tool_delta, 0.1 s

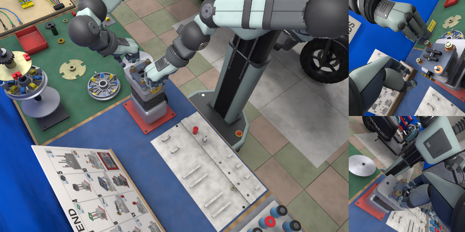R -119 593 513, 1 100 0, 84 0 54, 11, tips 13 23 104, 13 56 106, 5 37 63, -8 34 56. L -29 604 442, -2 100 0, 95 1 32, 12, tips 13 -22 104, 13 -57 105, 6 -37 62, -9 -34 55. Base. Camera 880, 3 88 48, 100 -4 0

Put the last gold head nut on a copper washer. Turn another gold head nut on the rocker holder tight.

R496510500500500484499t500500500i500501500m500500500r500500500 L472516516500500512499t500500500i500500500m500500500r500500500 B500500500
